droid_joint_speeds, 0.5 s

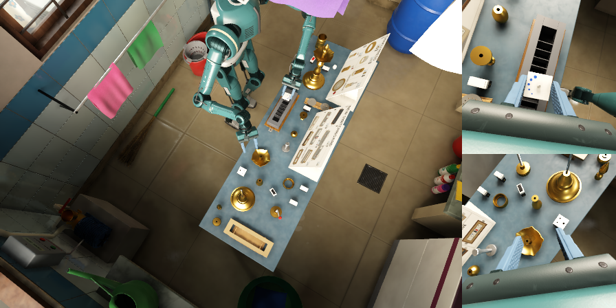R joints -7 50 24 106 -148 86 37, 411 -577 979, 41 -38 -83, -67 -74 0, 61. L joints 81 5 -113 80 -87 35 -15, 435 -128 879, 2 -50 -86, -100 -4 0, 44. Torso joints 469. Base. Camera 641 -1022 2437, -20 24 -95, 87 49 -6

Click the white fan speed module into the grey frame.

[0.41, 0.20, -0.82, -0.92, -0.20, -0.28, 1.13, 0.45, -0.08, -0.02, 0.03, -0.10, 0.08, 0.02, -0.23, 0.65, -0.002, 0.000, 0.000, 0.000]
